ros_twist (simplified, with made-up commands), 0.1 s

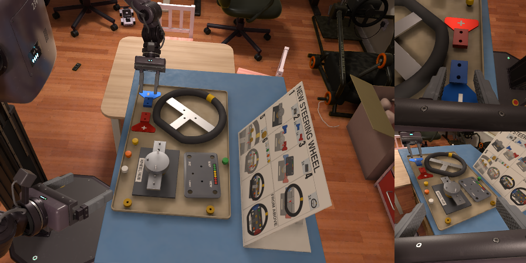R 316 -325 261, 51 75 -41, 86 -45 25, 110. L 370 228 50, 0 -74 -67, -100 1 0, 42. Base. Camera 520 -713 919, 3 66 -75, 100 4 8

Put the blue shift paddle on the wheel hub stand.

right_twist: {linear: {x: 0.000, y: 0.000, z: 0.000}, angular: {x: 0.00, y: 0.00, z: 0.00}}
right_gripper: {position: 0.110}
left_twist: {linear: {x: 0.005, y: -0.019, z: -0.037}, angular: {x: 0.00, y: 0.00, z: 0.00}}
left_gripper: {position: 0.042}
cmd_vel: {linear: {x: 0.000, y: 0.000}, angular: {z: 0.00}}
